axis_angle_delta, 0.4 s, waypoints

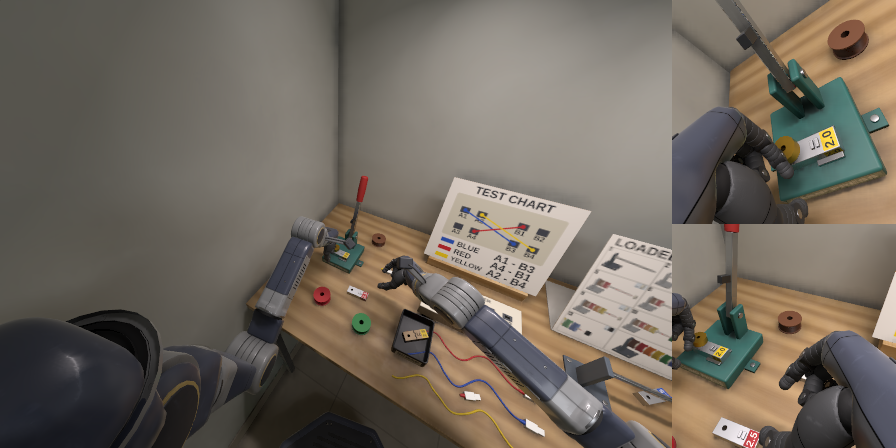R 490 -2 130, 5 60 -80, 100 -9 0, 23, tips 15 20 124, 15 74 126, 6 43 74, -10 41 66, -22 39 59. L 581 186 64, 0 0 -100, -100 3 0, 12, tips 15 -23 124, 17 -57 123, 6 -43 73, -10 -41 66, -21 -39 59. Base. Camera 111 23 666, 70 21 -68, 29 -96 0

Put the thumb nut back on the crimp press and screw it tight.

right position: 0.1 0.1 -0.1; rotation: -0.23 0.97 0.08 0.1; gripper: 2.3; thumb: 0.0 0.0 0.0; index: 0.0 0.0 0.0; middle: 0.0 0.0 0.0; ring: 0.0 0.0 0.0; little: 0.0 0.0 0.0
left position: 2.4 0.1 -0.2; rotation: 0.13 0.14 0.98 0.3; gripper: 2.2; thumb: 0.0 0.0 0.0; index: -0.3 -2.0 0.3; middle: 0.0 0.0 0.1; ring: 0.0 0.0 0.0; little: 0.0 0.0 0.0
base: 0.0 0.0 0.0
